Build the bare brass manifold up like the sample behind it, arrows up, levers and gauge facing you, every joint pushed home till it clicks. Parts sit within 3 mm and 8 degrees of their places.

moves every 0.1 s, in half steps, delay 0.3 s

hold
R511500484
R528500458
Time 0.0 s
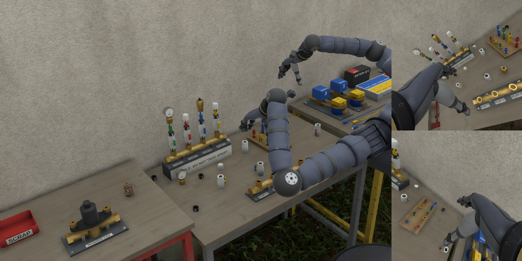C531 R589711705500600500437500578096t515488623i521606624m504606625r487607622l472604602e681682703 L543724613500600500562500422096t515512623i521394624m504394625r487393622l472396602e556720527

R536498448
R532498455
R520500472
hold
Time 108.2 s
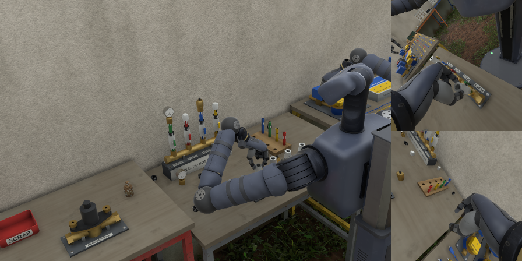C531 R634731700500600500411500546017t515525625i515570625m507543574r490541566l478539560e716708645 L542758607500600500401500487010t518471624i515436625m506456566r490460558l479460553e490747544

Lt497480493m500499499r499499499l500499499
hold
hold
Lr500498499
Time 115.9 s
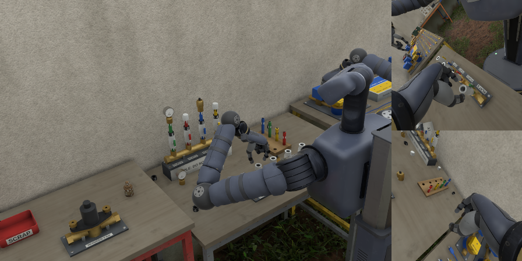C531 R634731699500600500411500546017t515525625i515570625m507543574r490541566l478539560e716708645 L541751607500600500403500474022t515479625i515427625m506457574r490459566l479460559e488744544

L500532500
L500530500
L500520500
hold
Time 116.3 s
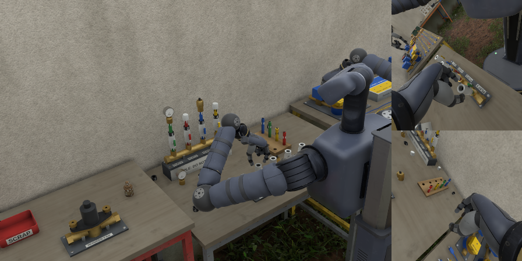C531 R634731699500600500411500546017t515525625i515570625m507543574r490541566l478539560e716708645 L542754607500600500403500474022t515479625i515427625m506457574r490459566l479460559e488745542

hold
Lt500496500i500503501
hold
Lt500498499i500501500
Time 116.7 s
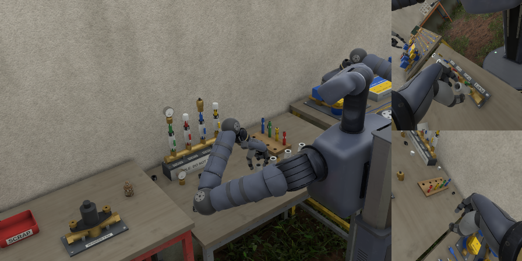C531 R634731699500600500411500546017t515525625i515570625m507543574r490541566l478539560e716708645 L541758607500600500403500474022t515479625i515427625m506457574r490459566l479460559e489747541

Lt501492498i501507498m500500499r500500499
Lt500496500i500506500m500499500r500501500
Li500504500
Lt499503501i499498501m500500501
Lt501494498i501506498m500500499r500500499
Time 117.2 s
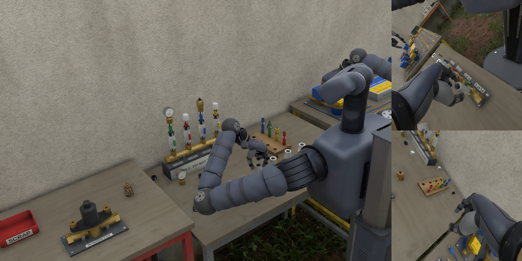C531 R634731699500600500411500546017t515525625i515570625m507543574r490541566l478539560e716708645 L541758607500600500403500474014t515473624i516432625m506457574r490459566l479460559e489747541

Lt501485495i502515495m500500497r500500497l500500497
Lt502475491i503525491m500500497
L501500498500498500500t502477493i503523492m500500497r500500497
L501498498500490500500t502478493m500500497r500500497l501500498
L500498500500482500500m500500497r500500497l501499498
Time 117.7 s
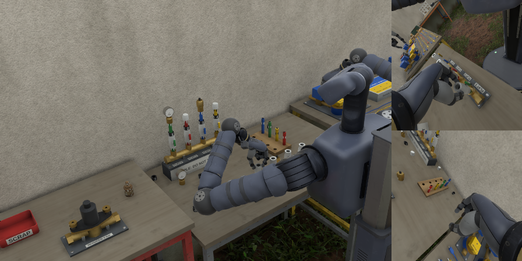C531 R634731699500600500411500546017t515525625i515570625m507543574r490541566l478539560e716708645 L541758607500600500403500474010t515470623i516434625m506456572r490460565l479460558e489747541

L500500500500478500500m500500497r500500497l501499498
L500500500500480500500m500500497r500500497l500500498
L500500500500488500500
Lt505478492m500500497r500499497l500500498
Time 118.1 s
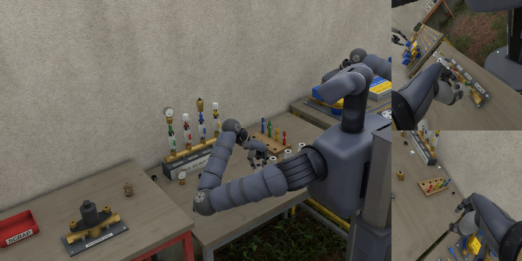C531 R634731699500600500411500546017t515525625i515570625m507543574r490541566l478539560e716708645 L542758607500600500406500465009t514470624i515435625m506456569r490460561l479460555e488747538

hold
Lm500500497l500499498
hold
Lm500499498r499499499
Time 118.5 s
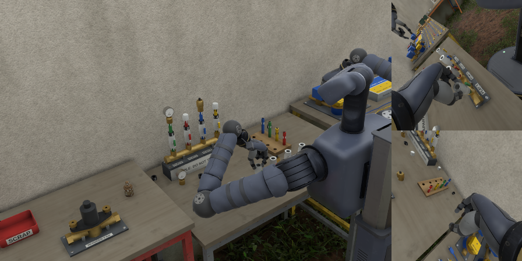C531 R634731699500600500411500546017t515525625i515570625m507543574r490541566l478539560e716708645 L542758606500600500409500459009t513470624i515435625m506456566r491460559l479460553e488747537

hold
Lt504483495i503517495l500499500
Lt501494499i501506499r501500500l500499500
Lt500501500i500499500m500501501l500501500
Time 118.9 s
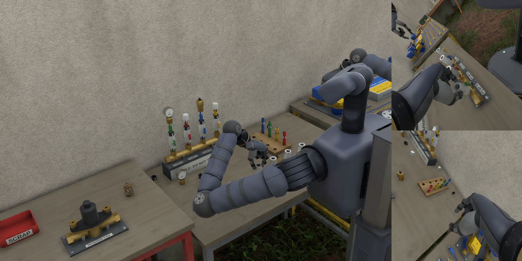C531 R634731699500600500411500546017t515525625i515570625m507543574r490541566l478539560e716708645 L542758607500600500409500459010t514470624i515435625m506455563r490459557l479459551e488747537

Lt500502500i500498500l500501500
L500500500t500503500i500497500
Lt500504500i500496500
Lt501507500i500494500m500501505r499500503l500500503
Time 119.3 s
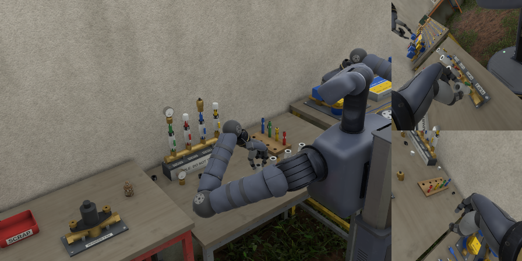C531 R634731699500600500411500546017t515525625i515570625m507543574r490541566l478539560e716708645 L542758607500600500409500459013t514472624i515433625m506456563r491459557l478459551e488747537

Li500497500m500501507r499501504l501501503
Li500498500m500500508r499499505l501501506
Lm500499506r500501506
L500498500l500501504
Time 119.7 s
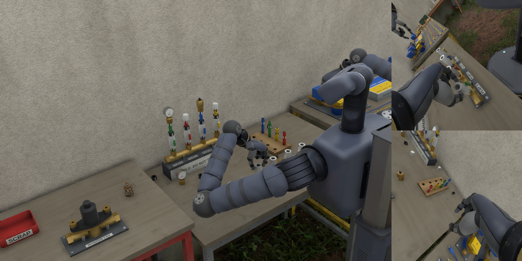C531 R634731699500600500411500546017t515525625i515570625m507543574r490541566l478539560e716708645 L541758607500600500409500459021t515478624i515428625m506457567r490459559l478459553e488747537

L500486500m500500502
L500472500r500500502l500500502
L500464500m500500501
L500462500
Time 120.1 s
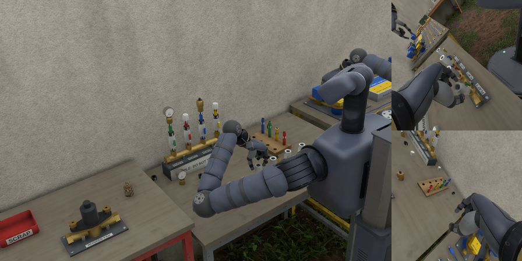C531 R634731699500600500411500546017t515525625i515570625m507543574r490541566l478539560e716708645 L541757607500600500409500459023t515479624i515427625m506456573r490460565l479461558e488746538

L500476500
hold
hold
L505492512500498500500t500497500i500503500
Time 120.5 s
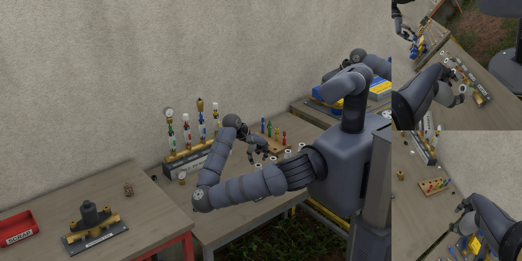C531 R634731699500600500411500546017t515525625i515570625m507543574r490541566l478539560e716708645 L542750607500600500409500459023t515480624i515427625m506456574r490460566l479461560e487744541

L513484529500496500500t500496500i500504500
L525488551500494500500i500504500
L534498570500490500500t500497500i500504500
L540508586502488501500t500497500
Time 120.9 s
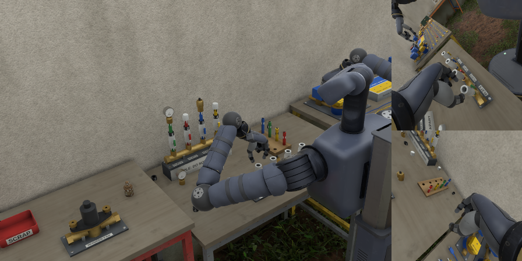C531 R634731699500600500411500546017t515525625i515570625m507543574r490541566l478539560e716708645 L543749609500600500410500457020t515477624i515429625m506456574r490460566l479461560e488743544

L544512596502486501500t500499500
L547516599502486501500t501491499i501509498m500500498r500500498l500500498
L549516599502484501500t500499500i500502500m500500501r499500500l500501500
L547518599500484500500t501491498i501510498m500500499r500500499l500500499
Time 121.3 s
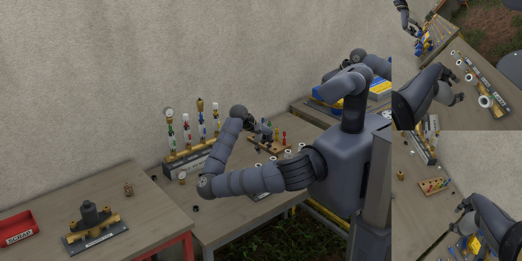C531 R634731699500600500411500546017t515525625i515570625m507543574r490541566l478539560e716708645 L551750627500600500413500450015t515474624i515433625m506456574r490460566l479461560e494743561

L547520599502484501500t499503501i499496501m500500501r500500501l501500501
L547522599502484501500
L547520599502484501500
L547520599502484499500
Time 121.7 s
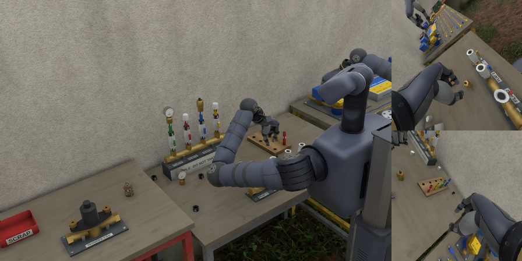C531 R634731699500600500411500546017t515525625i515570625m507543574r490541566l478539560e716708645 L561754648500600499420499441005t516468623i516440624m506457573r490460565l478461559e504742577

L546522600502484499500t500501500
L544524600502484501500
L544524596502486501500e564466553
L539520582502490501500e550452543
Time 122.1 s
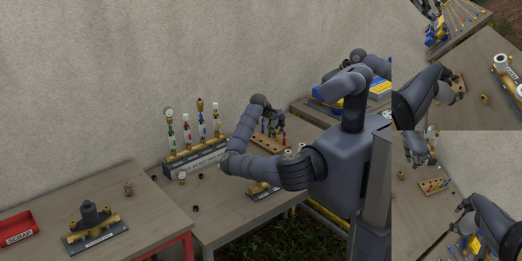C531 R634731699500600500411500546017t515525625i515570625m507543574r490541566l478539560e716708645 L571758669500600499427500432013t515473624i515434625m506456574r490460566l479461559e518740591

L528514564504492501500e539456532
L513506535e520470518
L503502511e505490505
hold
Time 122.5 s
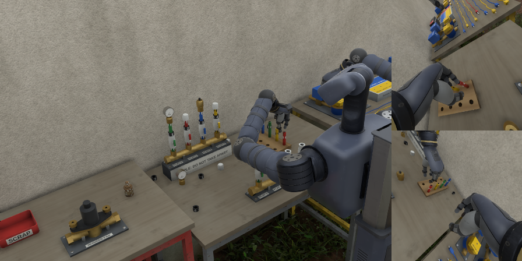C531 R635731700500600500411500546017t515525625i515570625m507543574r490541566l478539560e716709645 L580763687499600499432499426013t515473624i515434625m506456574r490460566l479461559e530731601

hold
L504512507e505496504
R500500500 L510526515e512490508
L509538513e509494505
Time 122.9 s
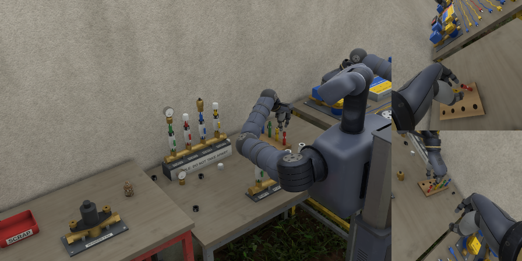C531 R634731699500600500411500546017t515525625i515570625m507543574r490541566l478539560e716709645 L580763688500600500433500426013t515473624i515434625m506456574r490460566l479461559e530729601

L503542505t500496500i500504500e500500500
L500536500t500495500e496502499
L498524499t500495500i500505500e498502499
L500510500t500496500i500505500
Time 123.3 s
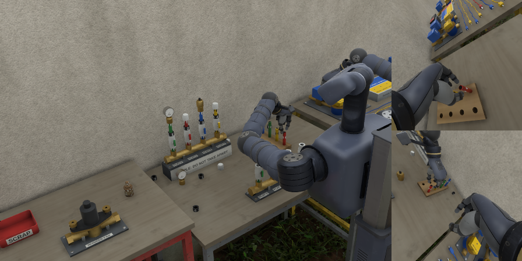C531 R634731700500600500411500546017t515525625i515570625m507543574r490541566l478539560e716708645 L582770691500600500433500426012t515473624i515434625m506456574r490460566l479461559e532728602

Lt500496500i500505500
Lt500496500i501505500
Lt500498499i500503499
Lt500493497i501507497m500500498r500500498l500500499
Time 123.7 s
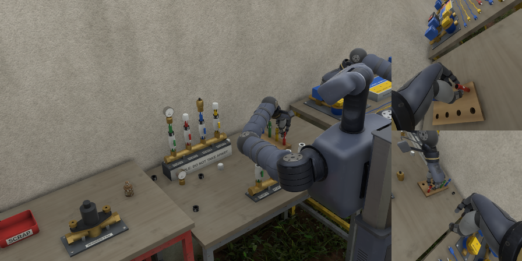C531 R634731699500600500411500546017t515525625i515570625m507543574r490541566l478539560e716708645 L582773691500600500433500426005t515468624i515439626m506456574r490460566l479461559e532729602

Lt501488496i502512496m500500497r500500497l500500497
Lt501487496i502512496
Lm500500497r500500497
L500498500m500500497r500500497l501499498
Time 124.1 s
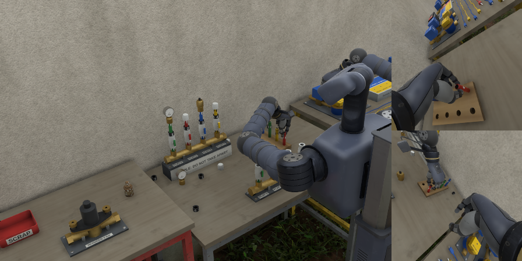C531 R634731700500600500411500546017t515525625i515570625m507543574r490541566l478539560e716708645 L582773691500600500433500426003t515467624i516441625m507456572r490460564l479461558e532729602

L500486500m500500497l501499498e495482503
L499468498m500500497r500500497l501499498e489466503
L493452481m500500497l500500498e466450495
L488444461m500500497r500499497l500500498e447450483
L480446440
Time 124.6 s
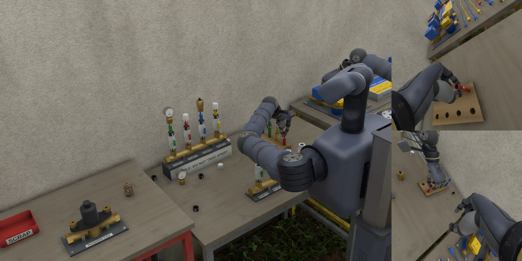C531 R634732700500600500411500546017t515525625i515570625m507543574r490541566l478539560e716709645 L582771691500600500433500426002t515466624i516442625m507456569r490460561l479460555e531725602

L474450422499500498500t502488497m500500497r500499498l500499498
L471454413
L471456411501500498500
L472458409t502488496m500499499r499499499l500499499
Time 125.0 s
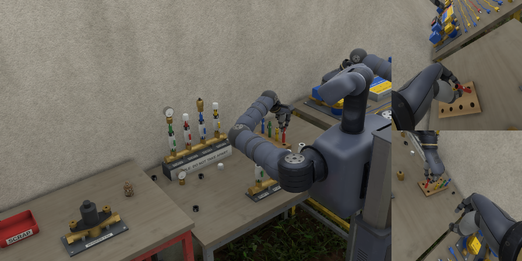C531 R634731700500600500411500546017t515525625i515570625m507543574r490541566l478539560e716709645 L579760681500600501433500426002t515466624i516442625m507456565r490459558l479460553e517717596

L472460409
L472460409
L471460411r500498499
L472462409500500500500
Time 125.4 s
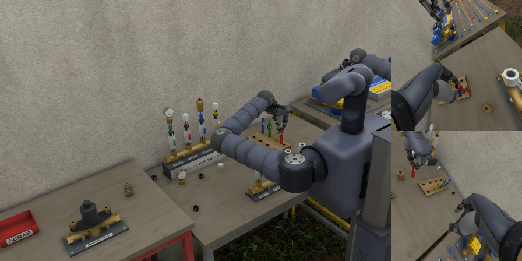C531 R634731699500600500411500546017t515525625i515570625m507543574r490541566l478539560e716709645 L573751662501600502433502426002t515466624i516441625m507455563r490459557l478458551e502714583

L472464409
L470464408
L471464411
L476468424
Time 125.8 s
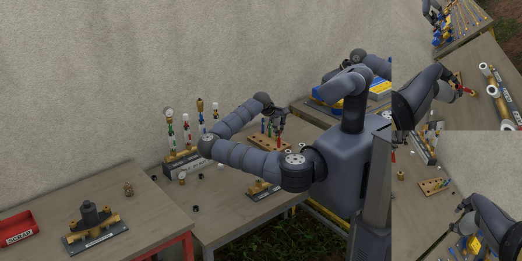C531 R634731700500600500411500546017t515525625i515570625m507543574r490541566l478539560e716709645 L567743643501600502433502425003t515466624i516441625m507455563r490457556l478458551e491711569

L481476443
L490488468
L496496491
hold
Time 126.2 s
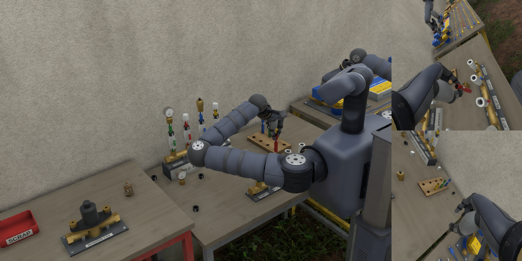C531 R634731699500600500411500546017t515525625i515570625m507543574r490541566l478539560e716709645 L561736625501600502433502425003t515466624i516441625m507455563r490457556l478458551e485709556

hold
L500500500501500498500
hold
L496502493500500500500
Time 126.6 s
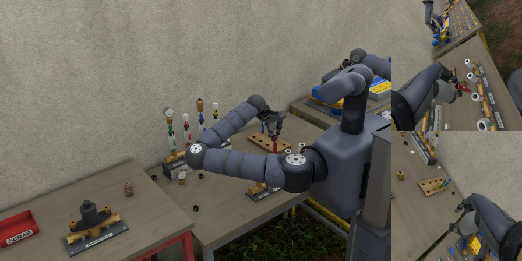C531 R634731700500600500411500546017t515525625i515570625m507543574r490541566l478539560e716709645 L560735623501600502433502426003t515466624i516441625m507455563r490457556l478458551e484709555

L492506483499500502500
L490508478
L490506478499500502500
L492508485
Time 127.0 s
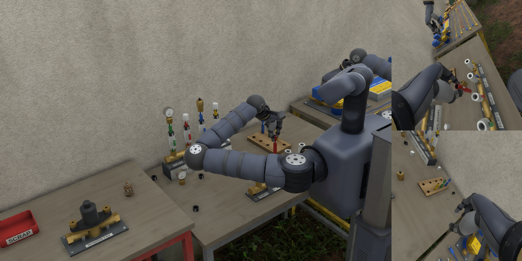C531 R634731700500600500411500546017t515525625i515570625m507543574r490541566l478539560e716709645 L560736622501600502433502425003t515466624i516441625m507455563r490457556l478458551e483709553

L496514493
L498518499
L500518500
L500512500
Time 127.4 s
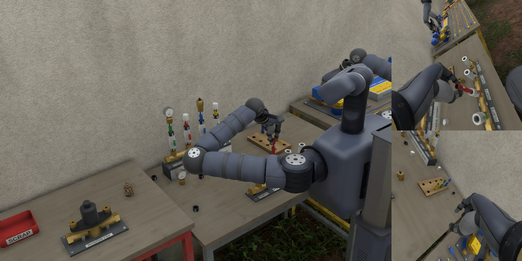C531 R634731699500600500411500546017t515525625i515570625m507543574r490541566l478539560e716709645 L558737618500600502433501425003t515466624i516441625m507455563r490457556l478458551e482710549

L500506500
hold
hold
hold
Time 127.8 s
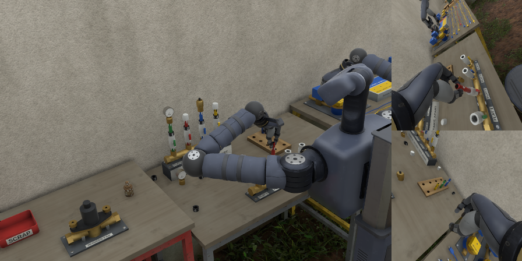C531 R634731699500600500411500546017t515525625i515570625m507543574r490541566l478539560e716709645 L558740618500600501433501425003t515466624i516441625m507455563r490457556l478458551e482712549

L500506500
L500512500t501491497i502509497
L501510498t500497499i500503499
L501504498t500501500i500499500
Lt500502500i499498500
